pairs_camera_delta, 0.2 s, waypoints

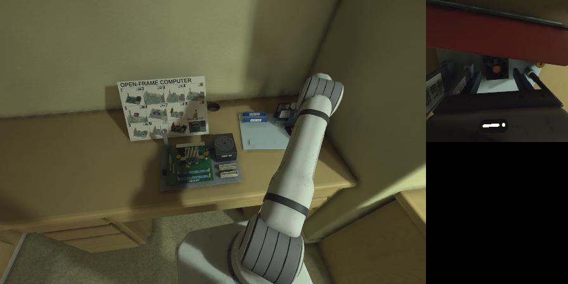R 433 -84 1017, 1 64 76, 24 74 -63, 72. Camera 778, 0 -64 -77

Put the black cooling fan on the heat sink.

position x=-1 y=+11 z=+15 rotation rx=-0.1 ry=+0.0 rz=+0.0
